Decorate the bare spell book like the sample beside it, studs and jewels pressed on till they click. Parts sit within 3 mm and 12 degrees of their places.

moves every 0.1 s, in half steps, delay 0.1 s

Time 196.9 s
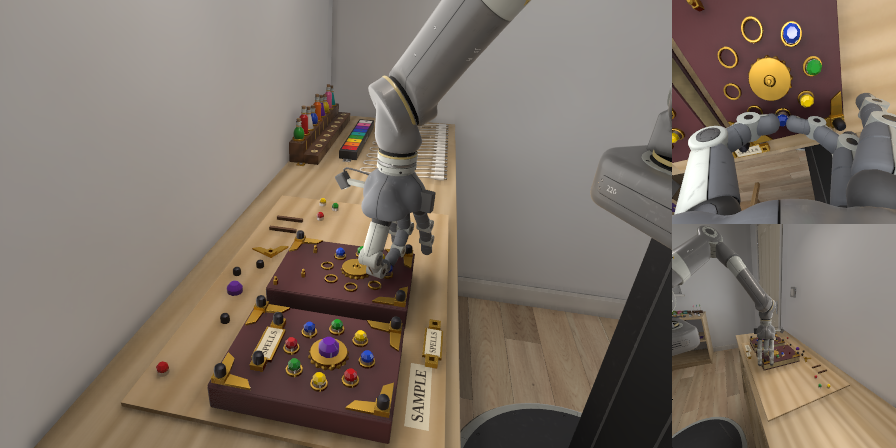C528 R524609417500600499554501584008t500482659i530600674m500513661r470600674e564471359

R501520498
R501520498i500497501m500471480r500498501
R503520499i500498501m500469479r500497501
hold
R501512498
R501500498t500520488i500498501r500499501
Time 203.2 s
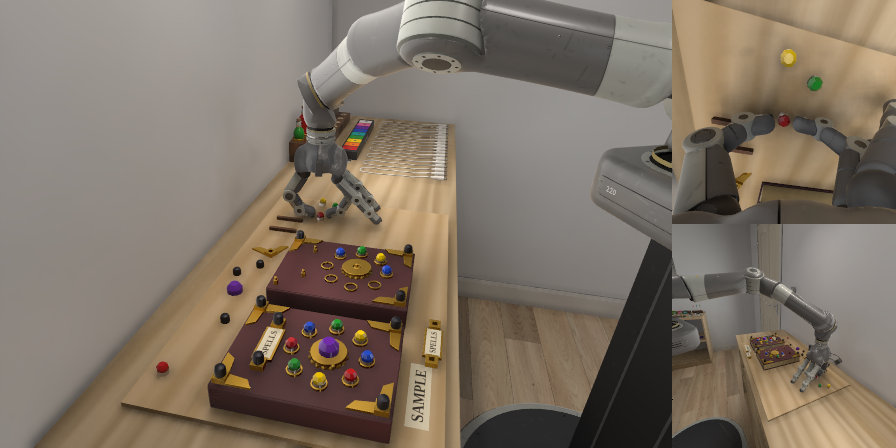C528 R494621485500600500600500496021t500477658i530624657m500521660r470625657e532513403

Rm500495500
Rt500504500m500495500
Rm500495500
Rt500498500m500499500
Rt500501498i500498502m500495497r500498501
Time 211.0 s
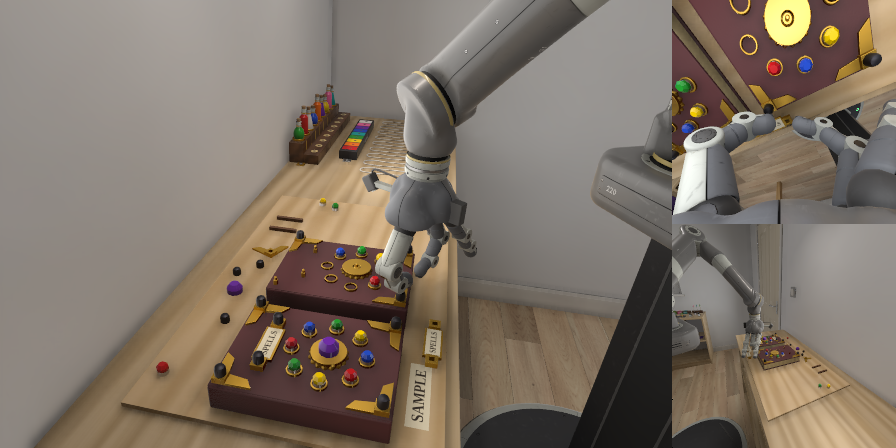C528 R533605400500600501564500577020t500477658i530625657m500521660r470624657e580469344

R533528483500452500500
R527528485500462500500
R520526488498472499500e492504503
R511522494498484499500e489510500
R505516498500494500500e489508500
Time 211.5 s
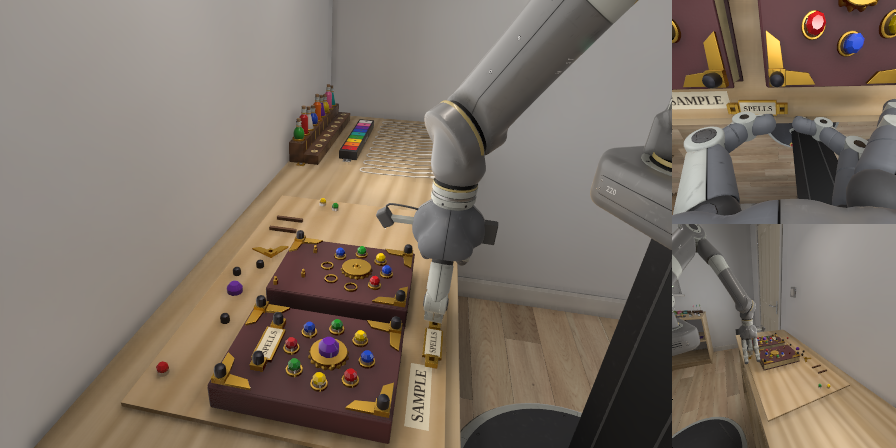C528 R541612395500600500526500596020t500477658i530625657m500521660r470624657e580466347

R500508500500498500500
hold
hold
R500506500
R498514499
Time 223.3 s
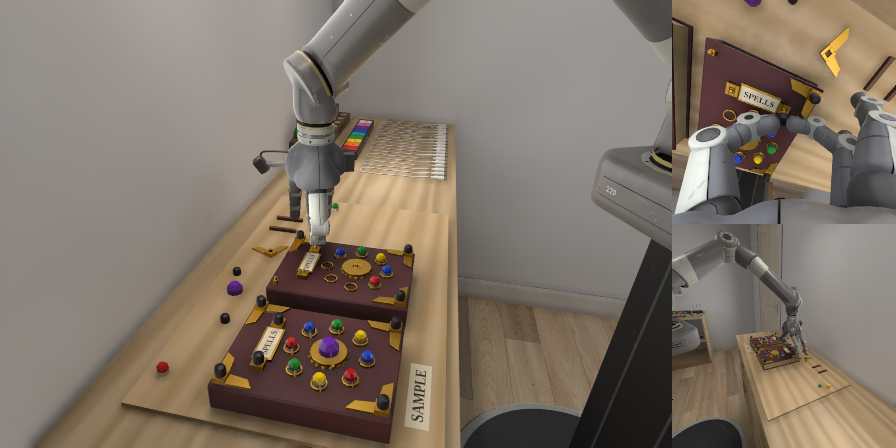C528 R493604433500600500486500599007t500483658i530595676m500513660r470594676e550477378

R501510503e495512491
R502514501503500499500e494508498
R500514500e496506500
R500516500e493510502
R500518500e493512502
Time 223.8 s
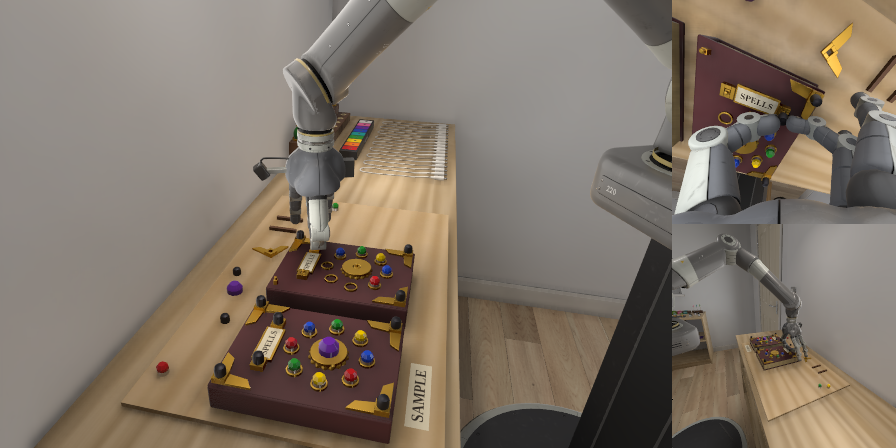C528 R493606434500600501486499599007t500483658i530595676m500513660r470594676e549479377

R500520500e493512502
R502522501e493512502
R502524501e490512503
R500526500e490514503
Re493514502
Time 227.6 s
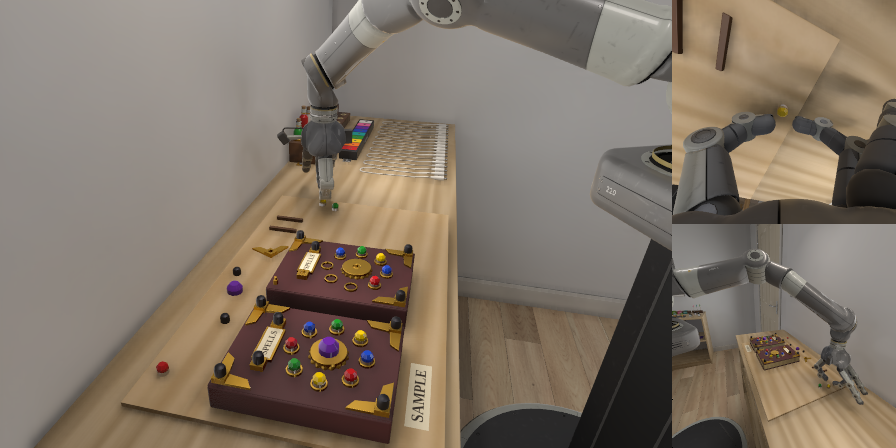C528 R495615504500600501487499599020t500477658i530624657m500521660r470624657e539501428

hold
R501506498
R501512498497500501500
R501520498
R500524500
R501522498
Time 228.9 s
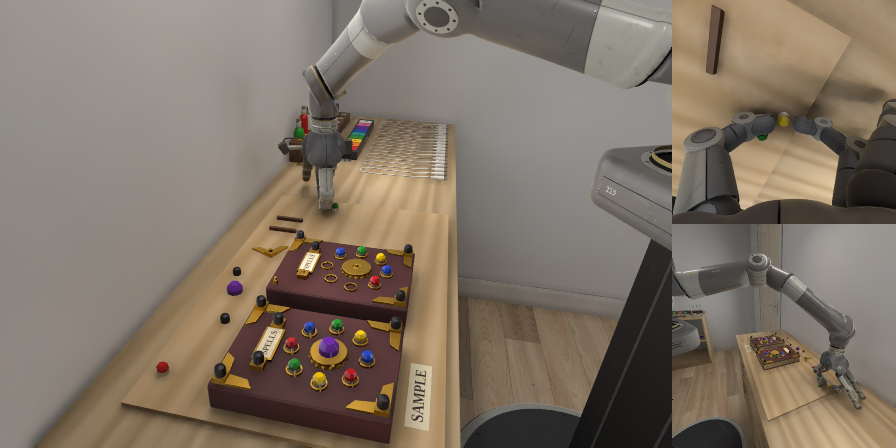C528 R495621504500600500487500599020t500477658i530624657m500521660r470624657e538504430

Rm500495500
Rt500504500m500495500
Rt500503500m500495500
Rt500498500m500499500
R501498498t500501498i500498502m500495497r500498502
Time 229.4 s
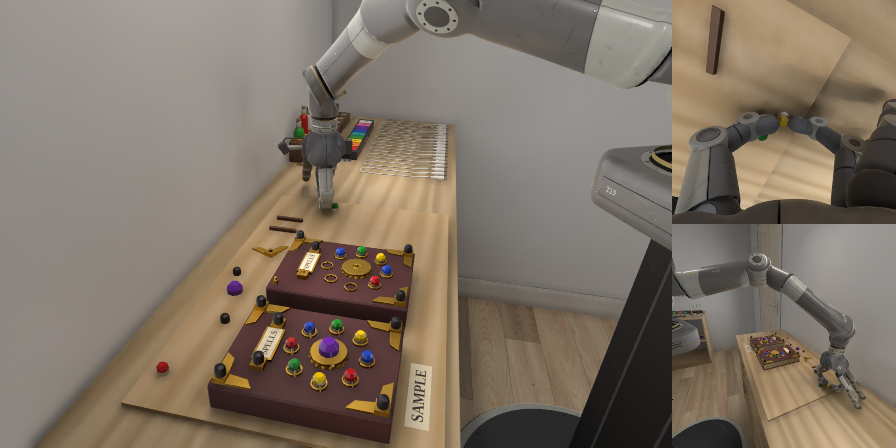C528 R495621504500600500487500599010t500482658i530624657m500515661r470624657e539504430

R500488496t500503498i500496503m500494497r500496503
R502472490500498500500r500495504
R505454470500492500500r500496504
R506444446500486500500t500504498i500496503m500494497r500497503
R509442422501480498500m500493497r500496503
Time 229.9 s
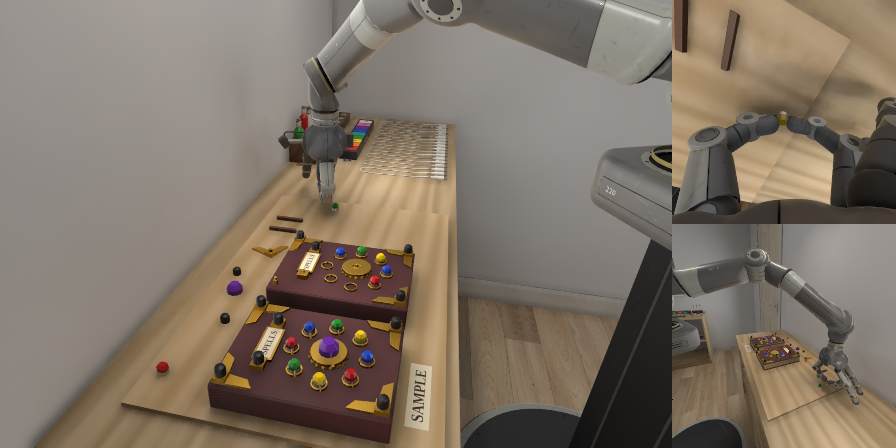C528 R495615501499600500484500599008t500482658i530620660m500513660r470620661e539498426

R512446404501476498500t500505498i500495504r500498501e517430423
R513454396499474497500m500492496r500498501e523432421
R515460392499472497500t500506497i500497503m500491495r500498502e529436427
R515466392499472497500e536440430
R515472390498472499500t500507496i500497502m500489494r500496503e539446434
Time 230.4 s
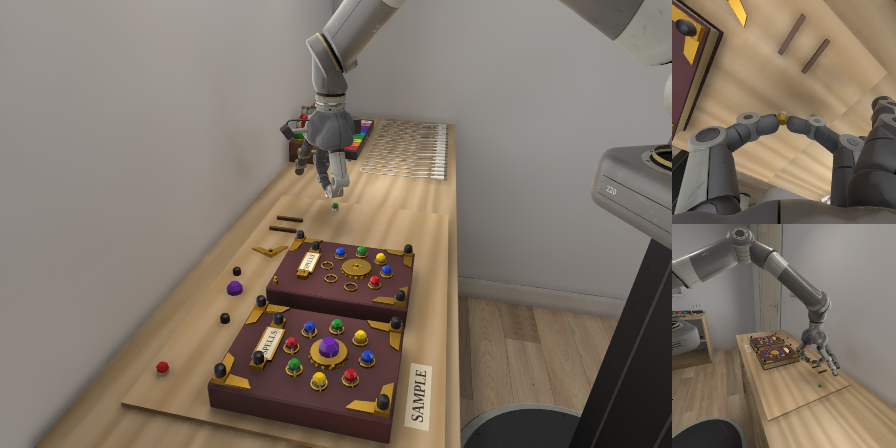C528 R498602478499600500465500594008t500482658i530616664m500513660r470616664e546478407

R516476388498470499500t500508496i500499500m500488494r500499500
R514480387501470498500
R514484387501472498500t500509495i500498501m500487493r500498501
R514490387499472497500t500510495i500497502m500486492r500497502
R516496388499470497500i500496503m500485491r500496503
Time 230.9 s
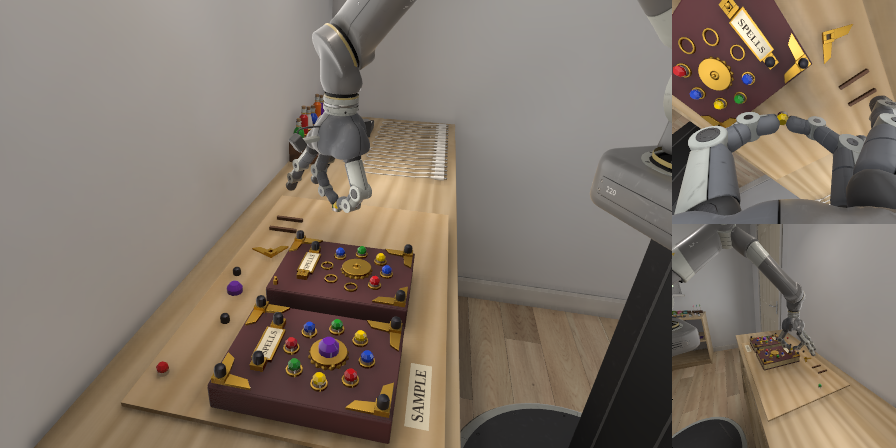C528 R502595448499600501440499580008t500482658i530614665m500513660r470614665e558464389

R516502388498472499500
R515510392498474499500t500511493i500498502m500483490r500497502
R514520400500474500500e519496456
R510532420499480497500t500512493i500498501m500482489r500498501
R507538445499486497500i500499500m500481489r500498501
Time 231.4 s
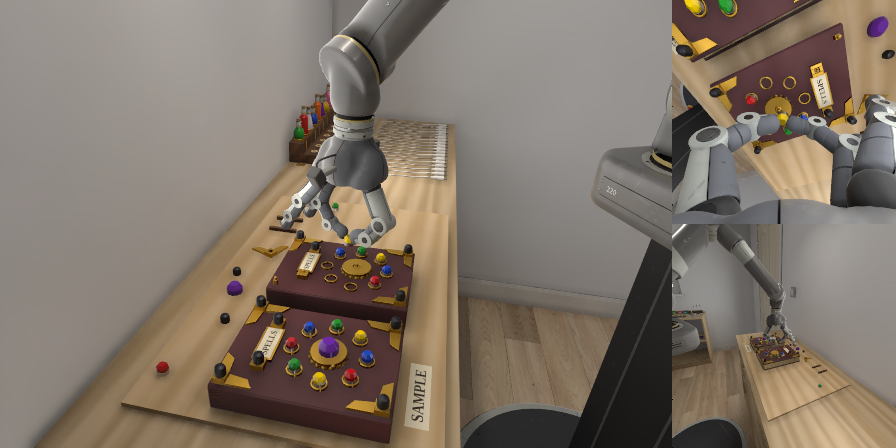C528 R507597415499600500420499560007t500482659i530610669m500513660r470609669e568459377

R504534469500492500500
R503526488t500513492i500498501m500480488r500498501
R501514496
R499506502t500514491i500496502m500479487r500498502
hold
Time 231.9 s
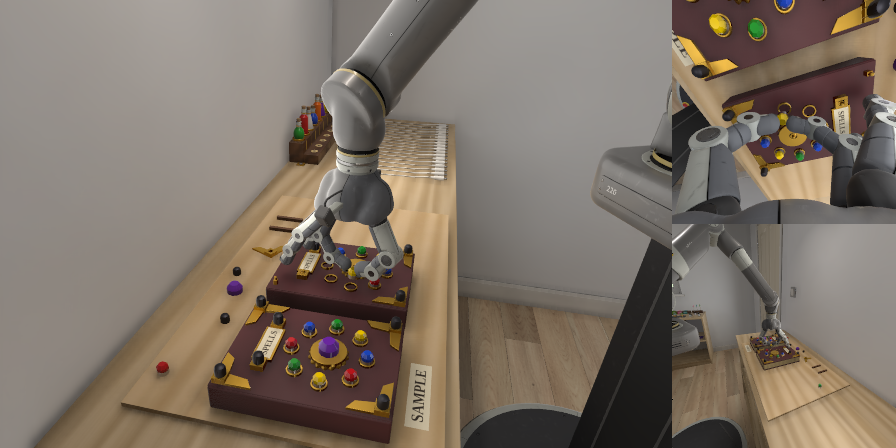C528 R508605406500600501416500554007t500482659i530607670m500513660r470606670e565462373

Rt500515490i500497502m500478485r500497502
hold
Rt500516490i500498501m500476485r500499500
Ri500508495m500476484r500508495
Ri500517488r500517488
Ri500517488r500517488
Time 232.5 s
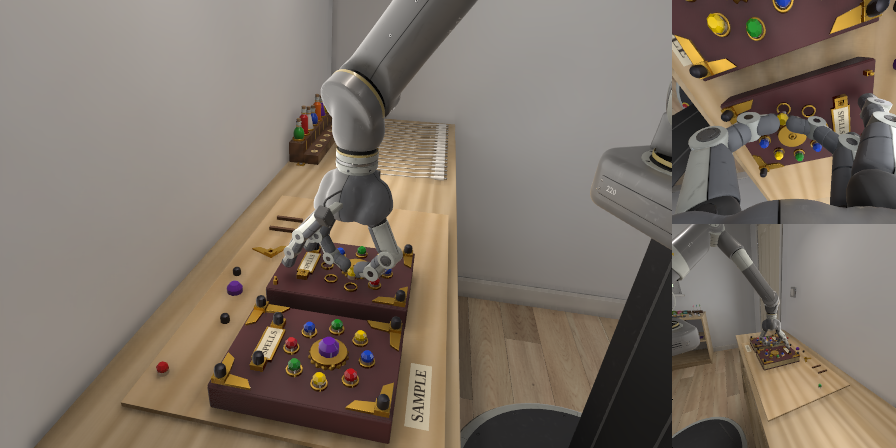C528 R508605406500600500416500554007t500482659i530604672m500513660r470605671e565462373

Ri500514489r500515488
Ri500509493r500510492
hold
Ri500503497
hold
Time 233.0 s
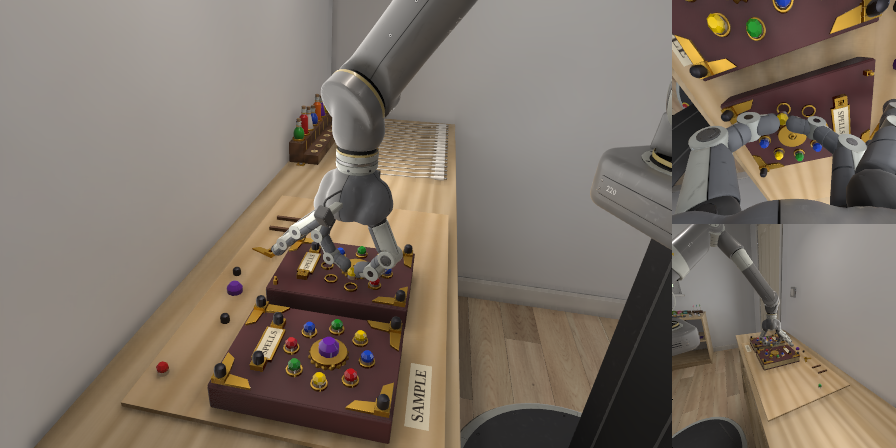C528 R508605406500600500416500554007t500482659i530624657m500513660r470626656e565462373

hold
hold
R499504502
R499510502498498499500
R497514501
R499514502
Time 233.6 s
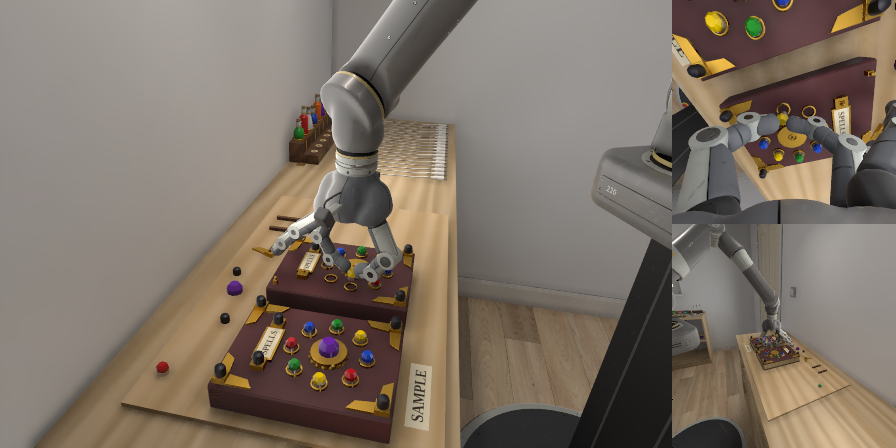C528 R508606407500600500415500553007t500482659i530626655m500513660r470627655e564462374

R500516500
R501518498
R500520500
R500520500
R502520501
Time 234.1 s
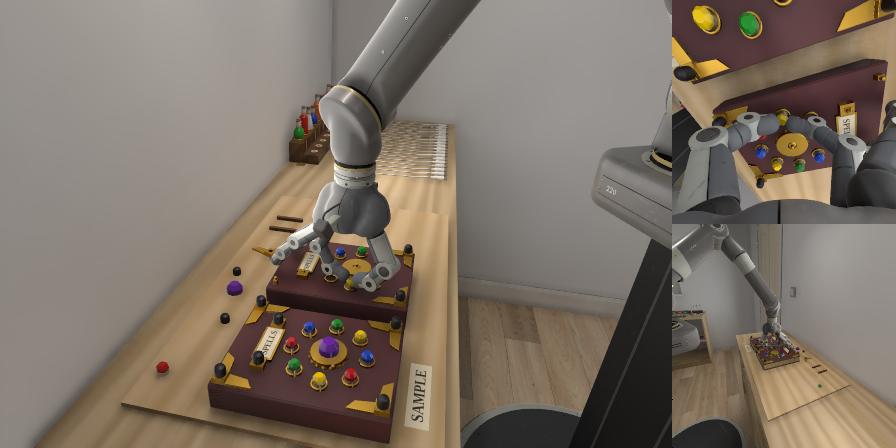C528 R508610407500600500415500553007t500482659i530626655m500513660r470627655e562465374

R500522500
hold
R500518500
R500506500
R500494500
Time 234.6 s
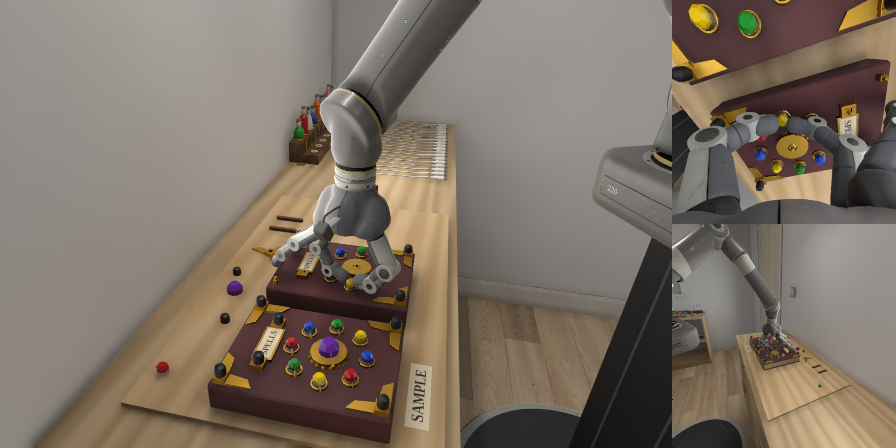C528 R508611407500600499415500553008t500482658i530626655m500513659r470627655e561465375

R502492501
hold
hold
R500496500t500512492m500481488
Rt500504498m500493497
Rt500499500m500501500
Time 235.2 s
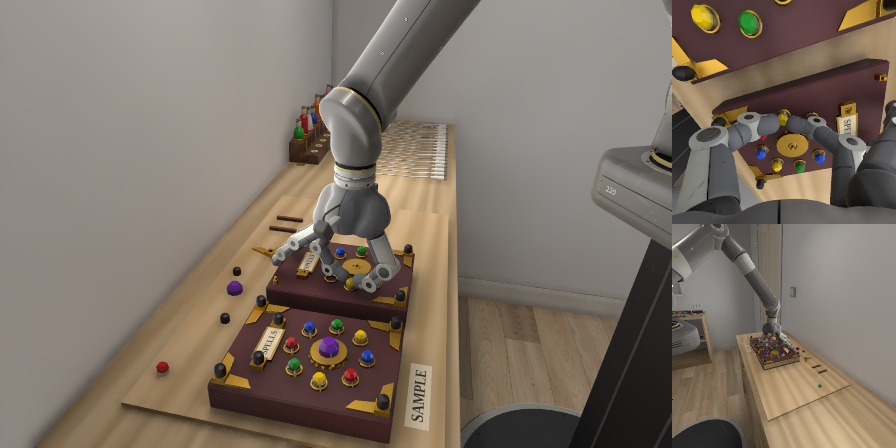C528 R508610407500600500415500553007t500482659i530626655m500513661r470627655e562465375

Rt500498500m500502500
Rt500496500m500504500
Rt500495500m500506500
Rt500488500i500499501m500513500r500499501
Rt500491499
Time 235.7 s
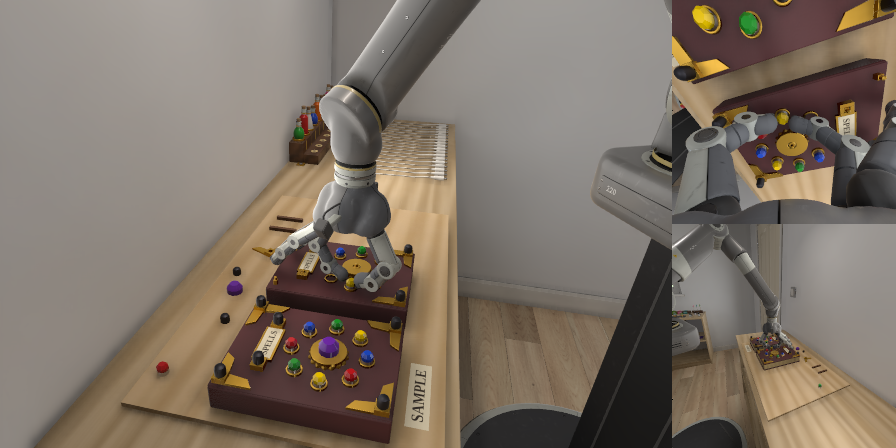C528 R508610407500600500415500553016t500478659i530626655m500517661r470627655e562464375

Rr500498501
Rm500503499r500499501
Ri500500501
hold
hold
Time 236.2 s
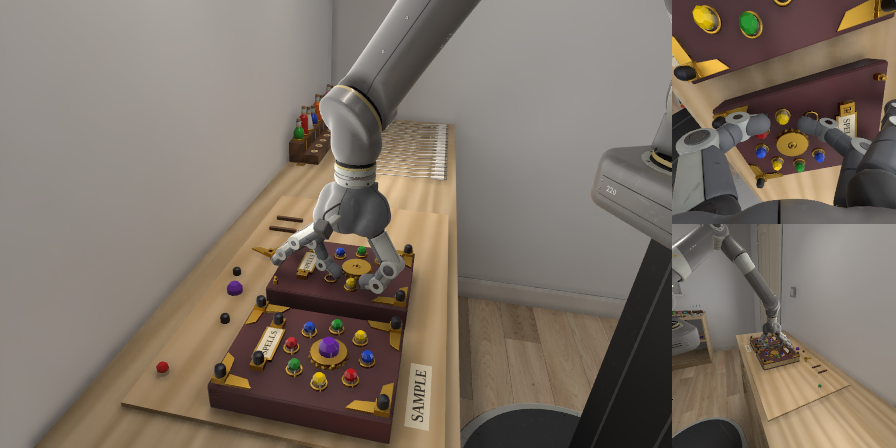C528 R508610407500600500415500553033t500470658i530626656m500527660r470626656e562464375

hold
R500498500
R497488501
R495476502500496500500t500501500
R484464502500484500500
R470458505500472500500
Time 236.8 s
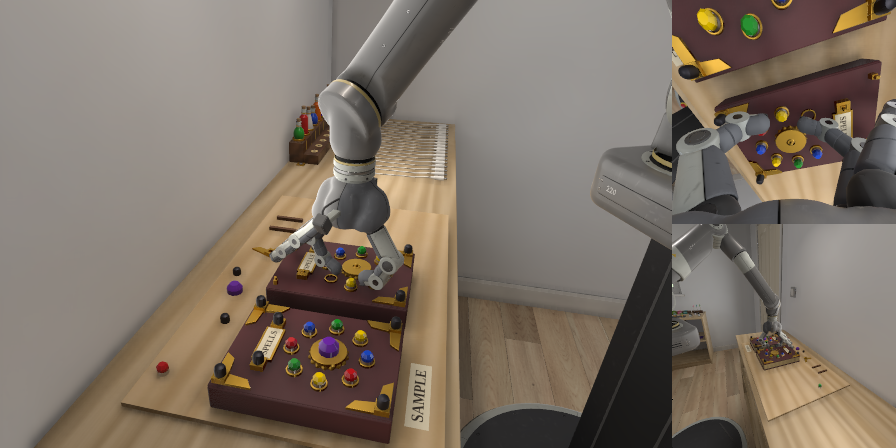C528 R507607407500600500415500552033t500470658i530625657m500527660r470625657e563463375

R453466510500458500500
R444480512500448500500
R437492512500444500500
R435500511500444500500
R435506511500442500500e466530525
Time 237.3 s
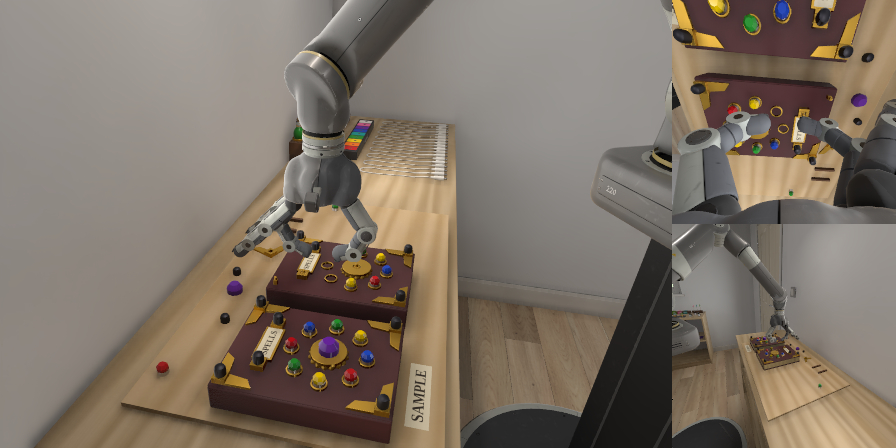C528 R494600409500600500401500513033t500471658i530625657m500527660r470625657e561463381

R437510512500442500500e464534527
R437514512499444502500e464536531
R437518514499444502500e463538533
R439524513499444502500e463542533
R440526511499444502500
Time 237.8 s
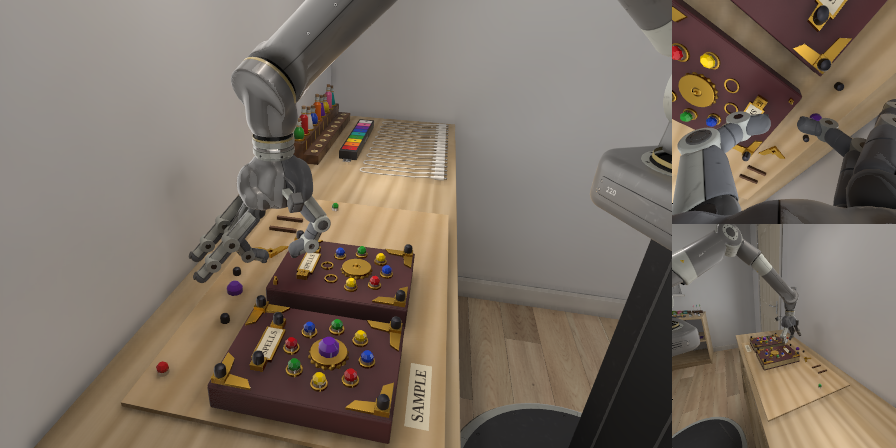C528 R477603412501600500409501459033t500471658i530625657m500527660r470625657e551473389

R442528511499446502500
R446528511499452502500
R456530508499460502500
R466528504499470502500
R479522505501482503500
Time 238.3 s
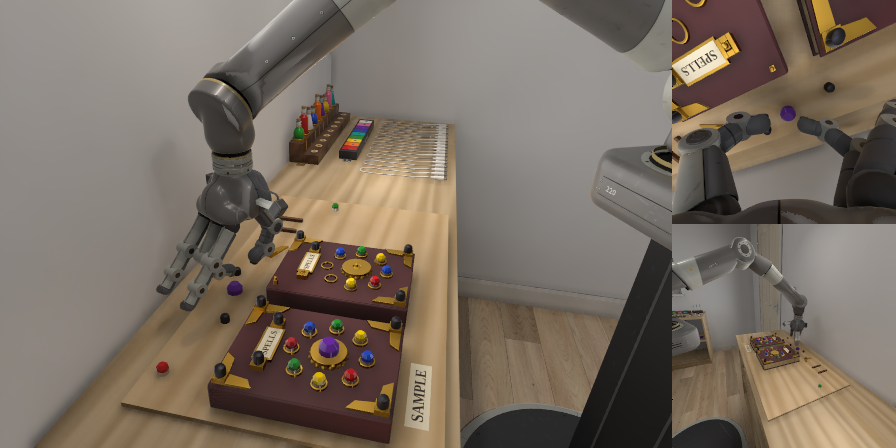C528 R463610415501600500436500423033t500471658i530625657m500527660r470625657e541487397

R488516502502490501500
R496508500
R500504500
R500500500499500502500
hold
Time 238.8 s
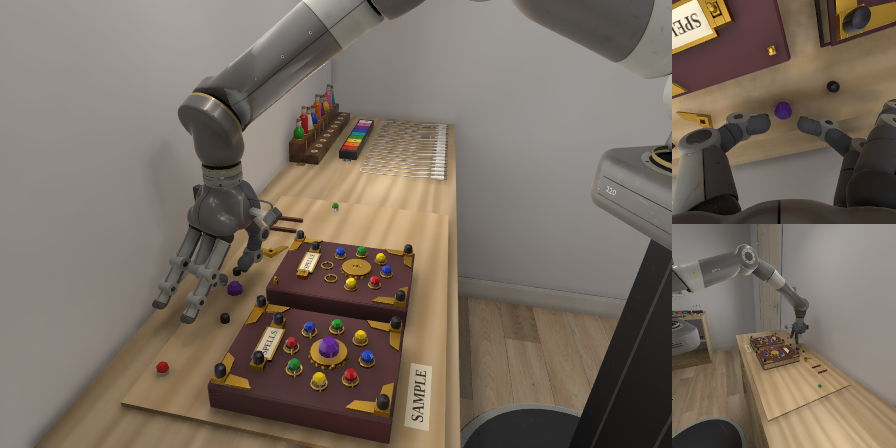C528 R458615416501600500447501415033t500471658i530625657m500527660r470625657e539491399

hold
R499508502
R501514503
R501522503
R500526500
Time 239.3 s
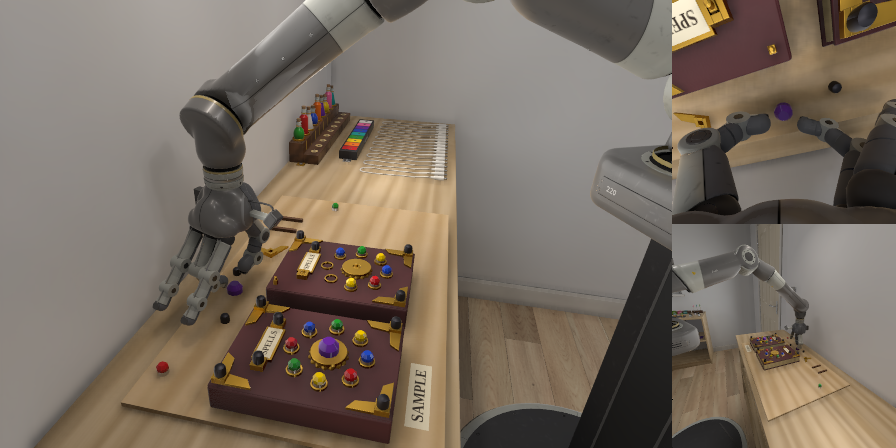C528 R458616416500600500447500415033t500471658i530625657m500527660r470625657e539492399

R500524500
R500516500
hold
hold
hold
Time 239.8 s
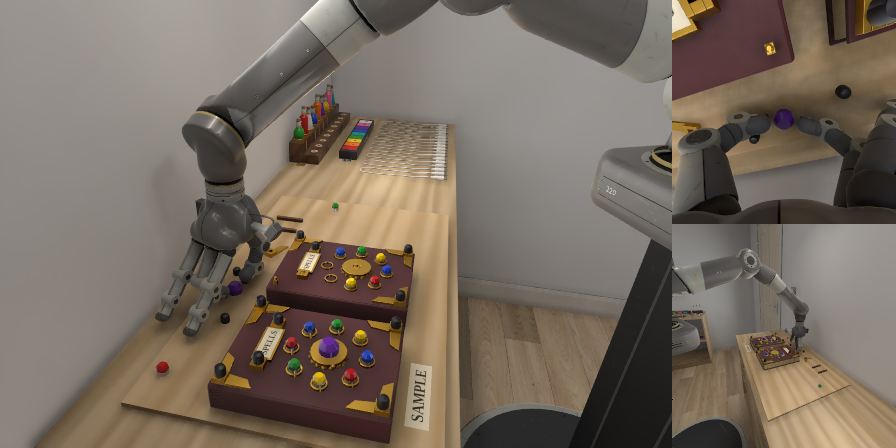C528 R458621416500600500447500415033t500471658i530625657m500527660r470625657e537495400

hold
Rt500505500m500495500
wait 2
Rt500503500m500495500
Rt500503500m500495500
Rt500503500
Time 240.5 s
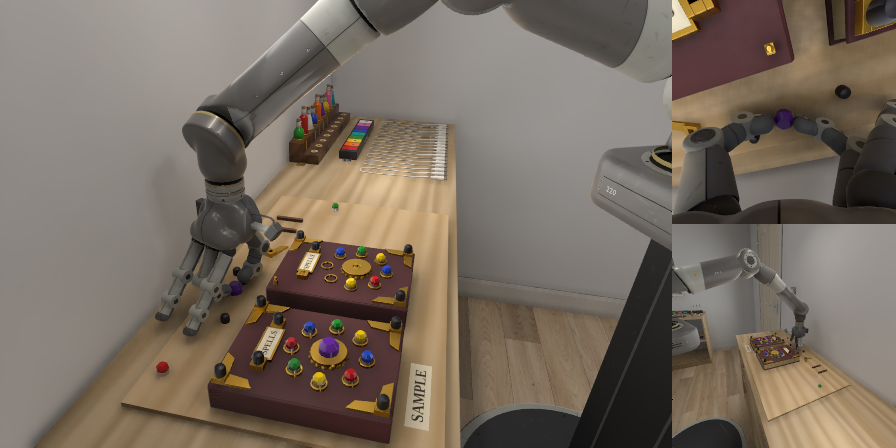C528 R458621416500600500447500415023t500476658i530625657m500522660r470625657e537495400

Rt500499499m500500501
Rt500502498i500498501m500495498r500498502
R500494500t500503498i500497502m500494497r500497503
R500484500i500497502
R502462501t500504498i500495504m500494497r500497503
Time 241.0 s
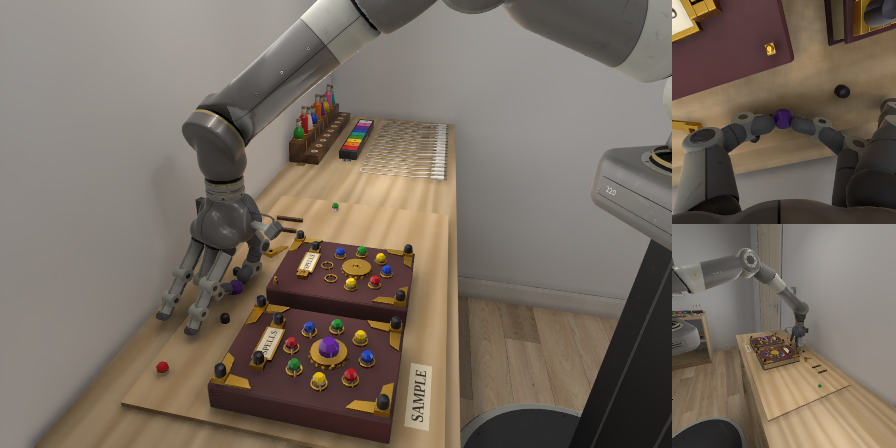C528 R458620416500600500447500415020t500476658i530622659m500519660r470623658e538495400

R504440500t500505498m500493497r500497502
R522428500i500496504m500492497r500497502
R551424503500500500500i500496504m500491496
R578434505t500506497i500496503m500490496r500502499e556408490
R599458505t500507497i500498501m500489495e559414491
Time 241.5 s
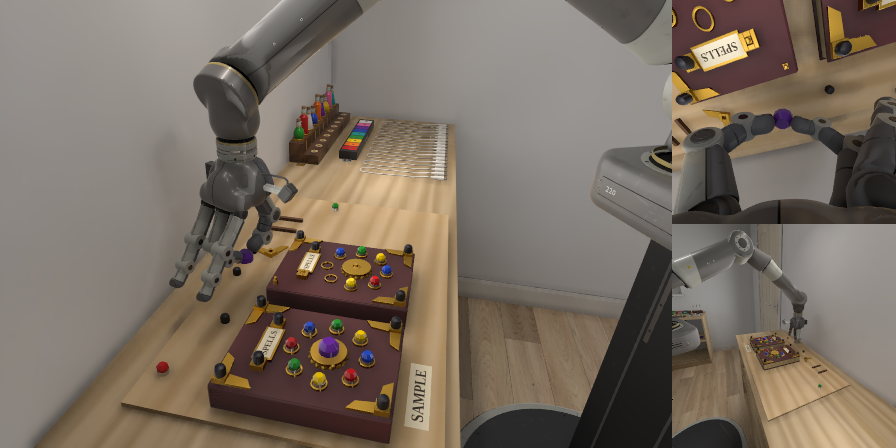C528 R466603417499600500447499415020t500476658i530617663m500519660r470615666e545480399

R610480505e560424496
R614492506t500508496i500498501m500488494r500501499e558434499
R612500505t500509496i500497502m500487494r500498501
R605506505
R590512506t500510495i500497502m500485492r500496503
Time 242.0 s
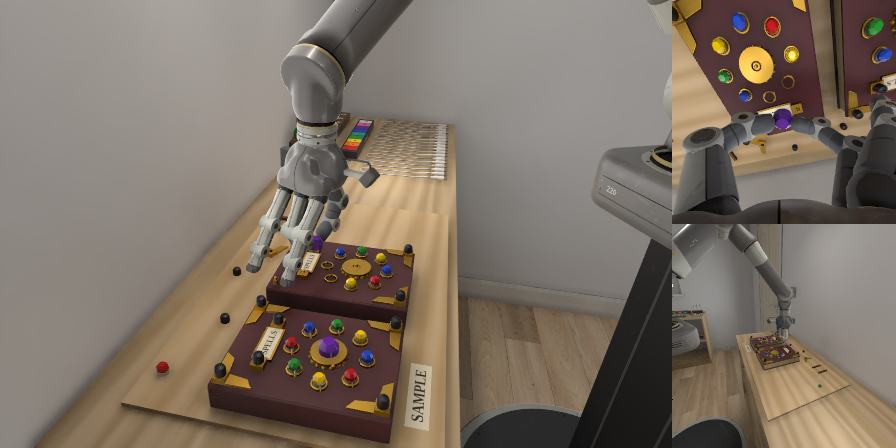C528 R496599418499600500447499415019t500476659i530613666m500519660r470617664e561460398

R571514505i500497502r500494504
R551516503
R528516500t500511494i500497502m500483491r500495503
R513512501
R506506500t500512494i500497502m500482490r500497502
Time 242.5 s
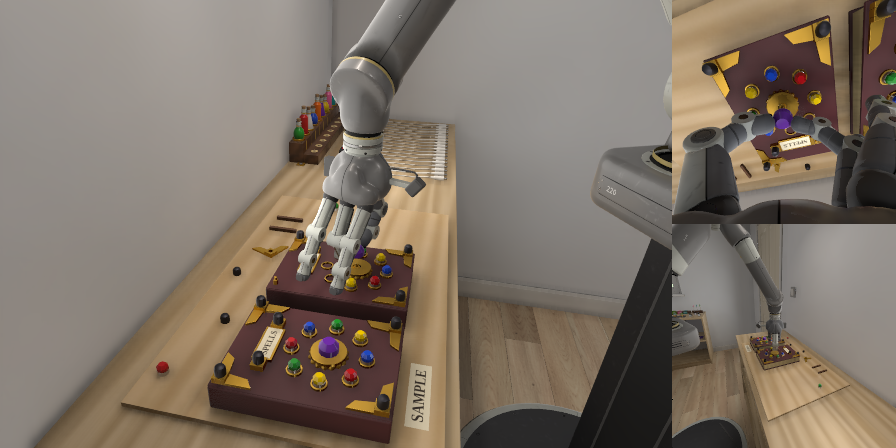C528 R511603419499600500447500415019t500476659i530610668m500519660r470610668e567454400

R502502501
Rt500513493i500498501m500480489r500497502
hold
Rt500514492i500498501m500479488r500498501
hold
Ri500513491m500478487r500514490
Ri500517488r500517488
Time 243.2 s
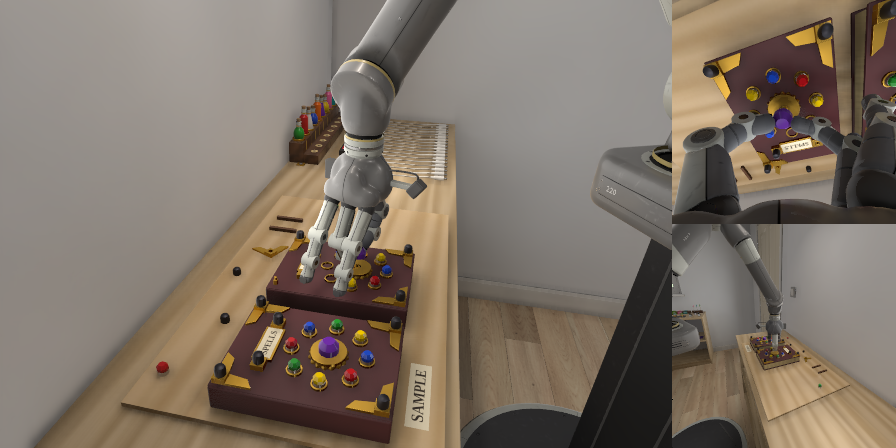C528 R511603419500600500447500415019t500476659i530606670m500519660r470606671e567455400

Rr500516488
Ri500510491r500510492
hold
hold
hold
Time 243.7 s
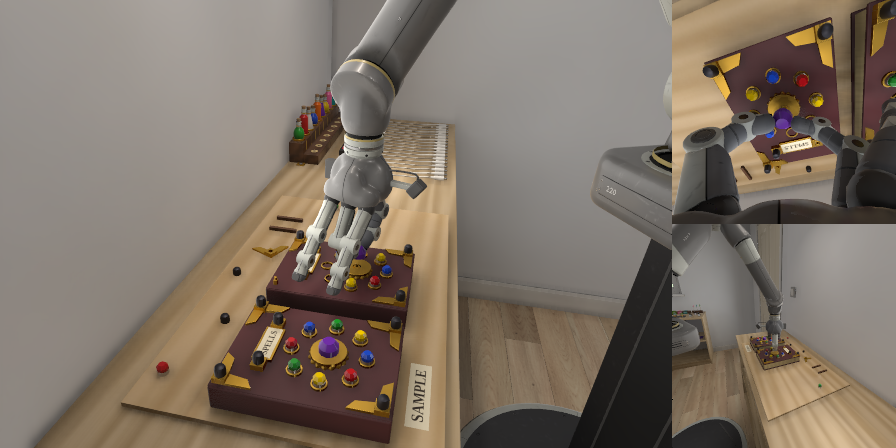C528 R511603419500600500447500415019t500476659i530624657m500519660r470626656e567455400

hold
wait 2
R499506497
R499510497
R498514499
R500514500
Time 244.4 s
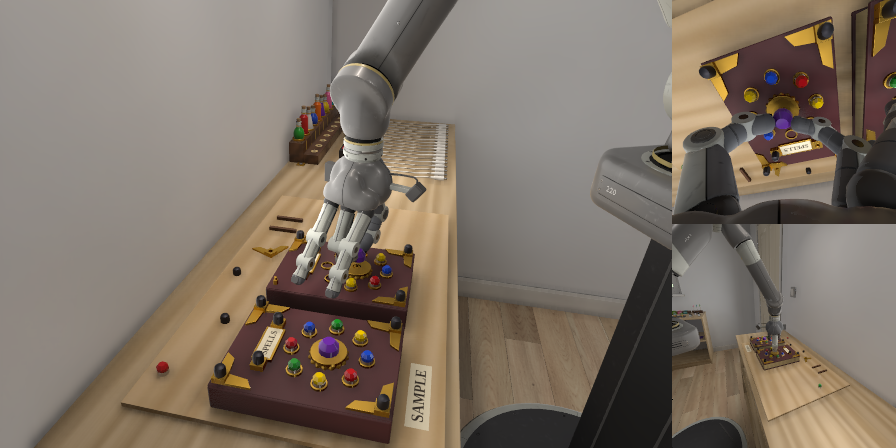C528 R511605419500600500447500415019t500476659i530625655m500519660r470626656e566455400

R500516500
R500518500
R500520500
R500520500
R500522500i500500501
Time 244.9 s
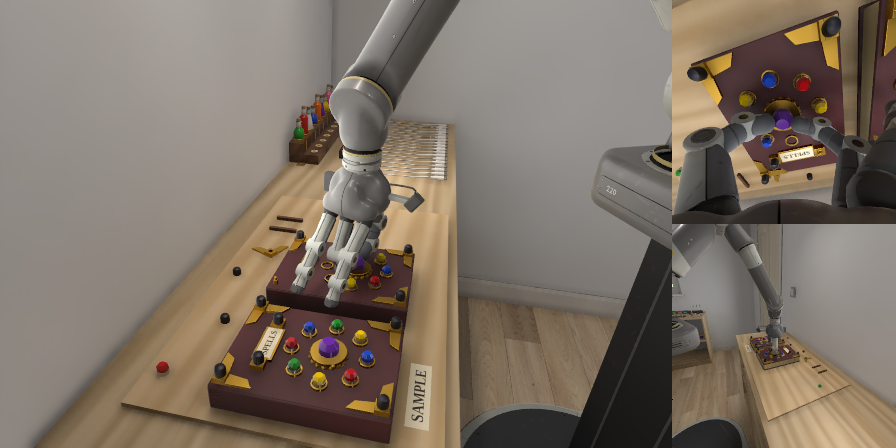C528 R511609419500600500447500415019t500476658i530625655m500519660r470626656e563458401

R500522500
R500522500i500501500
R500518500
R500506500
R500494500
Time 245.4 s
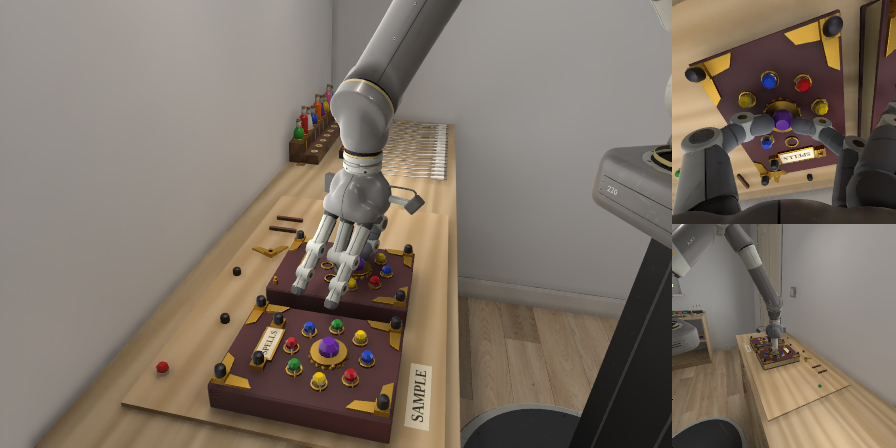C528 R511610419499600500447500415020t500476657i530627655m500519658r470626656e563458401

R500492500
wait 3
Rt500507496m500489494
R500498500t500500499m500499500
Rt500498500m500501500
R500496500t500497500m500503500
